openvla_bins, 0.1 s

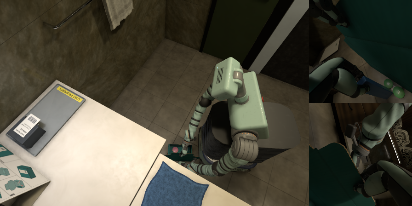R 221 421 1485, -33 54 77, -10 80 -60, 0, tips 13 35 104, 18 44 105, 3 45 105. L 235 534 1551, 13 40 91, 94 23 -24, 10, tips 12 -27 104, 17 -49 105, 3 -50 105. Base. Camera 1757, -2 -49 -87

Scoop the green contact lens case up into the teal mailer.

128 128 128 125 128 128 0 128 128 128 128 128 128 128 128 128 128 127 129 128 128 128 0 128 128 128 128 128 128 128 128 128 128 128 128
